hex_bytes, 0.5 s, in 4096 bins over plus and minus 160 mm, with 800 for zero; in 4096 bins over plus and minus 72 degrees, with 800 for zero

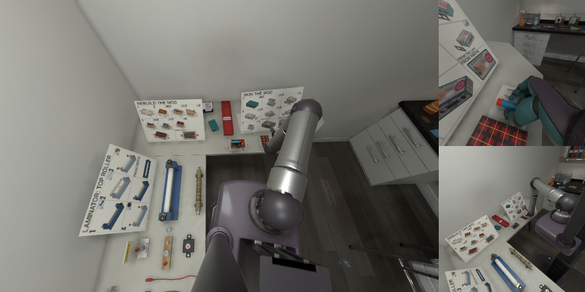R 405 931 510, -3 82 58, 100 0 6, 11, tips 15 28 124, 15 66 125, 7 43 74, -10 40 66, -21 39 60. Base. Camera 1770, 0 89 45, 100 0 0

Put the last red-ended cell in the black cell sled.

801807800800800800EF07FE8237FF8017D4801800800800800800800800800800800800800
